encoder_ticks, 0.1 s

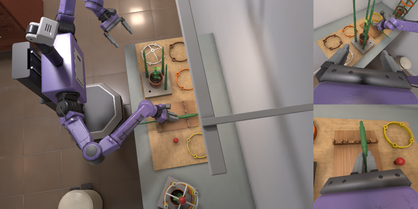R joints 117 67 63 110 35 70 27, 625 -344 56, 73 -17 -66, 2 -96 27, 13. L joints 149 54 79 121 102 62 8, 413 42 308, 52 -62 -59, -76 -65 0, 94. Torso joints 613. Base. Camera 498 -697 1477, 2 30 -95, 99 -14 -2
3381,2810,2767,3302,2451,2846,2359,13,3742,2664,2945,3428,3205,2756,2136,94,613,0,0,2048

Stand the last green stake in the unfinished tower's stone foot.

3403,2806,2797,3291,2483,2885,2308,0,3741,2664,2945,3428,3205,2755,2136,94,613,0,0,2048
